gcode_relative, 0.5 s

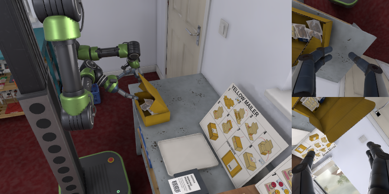R 331 -52 278, 96 3 -27, 13 82 55, 126, tips 0 -75 145, 12 73 147, -12 74 146. L 418 193 138, 20 -8 -98, -19 97 -12, 40, tips 0 29 146, 12 -28 147, -12 -28 146. Base. Camera 121 -993 977, 21 74 -63, 95 -30 -3

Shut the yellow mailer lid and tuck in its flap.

T1 G91 G1 X59.7 Y46.0 Z32.4 A23.1 B10.8 C-10.1 S126.1
T2 G91 G1 X72.1 Y-12.4 Z-16.7 A-32.3 B8.2 C-10.5 S39.9
